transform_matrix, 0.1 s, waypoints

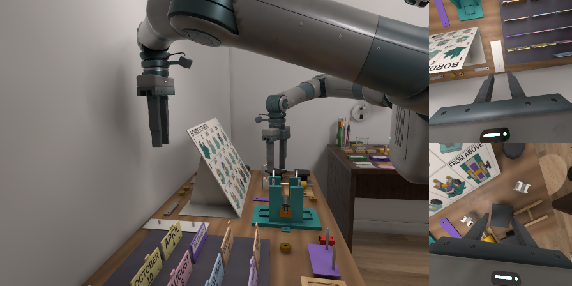R 480 -296 61, 0 0 -100, -43 -90 0, 67. L 691 201 248, 0 0 -100, -19 98 0, 37. Camera 281 793 363, 39 -90 -17, -92 -39 -3
right matrix: 0.902 -0.432 -0.002 0.480 -0.432 -0.902 0.005 -0.296 -0.003 -0.003 -1.000 0.061; gripper: 0.067
left matrix: -0.982 -0.188 -0.001 0.691 -0.188 0.982 0.002 0.201 0.001 0.002 -1.000 0.248; gripper: 0.037

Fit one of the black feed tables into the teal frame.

right matrix: 0.906 -0.424 0.000 0.479 -0.424 -0.906 0.004 -0.297 -0.002 -0.004 -1.000 0.046
left matrix: -0.982 -0.188 -0.002 0.691 -0.188 0.982 0.002 0.202 0.001 0.002 -1.000 0.248
